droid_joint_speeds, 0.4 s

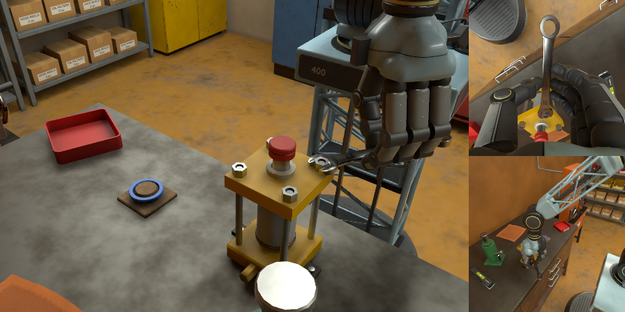R joints 5 8 31 125 -3 44 -27, 506 210 1072, 5 6 -100, 58 81 8, 12, tips 0 -20 175, 30 15 178, 0 16 178, -30 16 178. Torso joints 491. Base. Camera 1010 342 1398, -65 -49 -58, -61 79 0

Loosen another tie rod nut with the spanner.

[0.00, -0.01, 0.00, 0.00, 0.00, 0.00, 0.00, 1.00, 0.000, 0.000, 0.000, 0.000, 0.000, 0.000, 0.000, 0.000, 0.000, 0.000, 0.000, 0.000, 0.000, 0.000, 0.000, 0.000]
